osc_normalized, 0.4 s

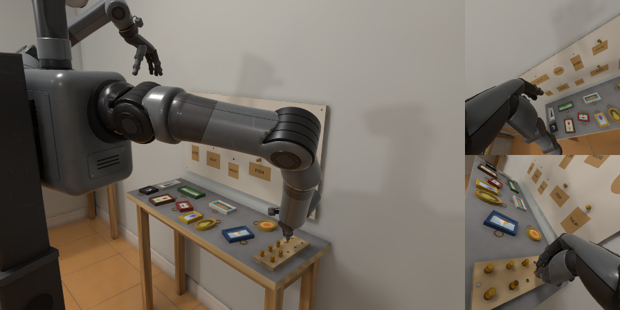R 516 -401 83, 13 4 -99, 87 47 13, 0, tips 18 40 123, 24 56 124, 6 58 125, -13 42 57. L 504 169 584, 0 0 -100, -100 0 0, 96, tips 17 13 122, 29 -106 123, 6 -107 125, -18 -107 121. Base. Camera -380 -667 596, 85 46 -26, 48 -88 2

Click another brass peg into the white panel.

[0.118, 0.259, 0.356, -0.109, -0.371, 0.118, 1.00, 0.000, 0.007, -0.004, 0.000, -0.007, -0.006, 0.000, -0.007, -0.007, -0.001, 0.006, 0.001, 0.000, 0.000, 0.000, 0.000, 0.000, 0.000, -1.00, 0.000, 0.000, 0.000, 0.000, 0.000, 0.000, 0.000, 0.000, 0.000, 0.000, 0.000, 0.000, 0.000, 0.000, 0.000]
